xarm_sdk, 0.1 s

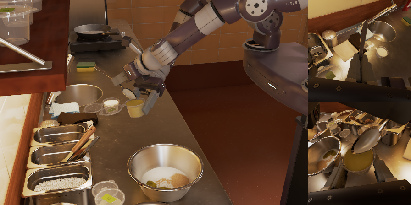R 546 -71 144, 58 66 -48, 70 -70 -11, 57. L 602 -114 232, 57 -57 -59, -71 -71 0, 7. Camera 697 915 676, -18 -87 -46, -98 21 0
right.set_servo_cartesian([546.3, -71.4, 144.0, -166.6, -60.3, 33.4])
right.set_gripper_position(515)
left.set_servo_cartesian([602.0, -114.1, 231.8, 179.9, -53.8, -44.9])
left.set_gripper_position(60)

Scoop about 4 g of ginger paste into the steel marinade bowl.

right.set_servo_cartesian([546.2, -71.2, 144.2, -166.6, -60.3, 33.4])
right.set_gripper_position(460)
left.set_servo_cartesian([595.9, -108.8, 220.6, 176.1, -54.8, -43.8])
left.set_gripper_position(57)
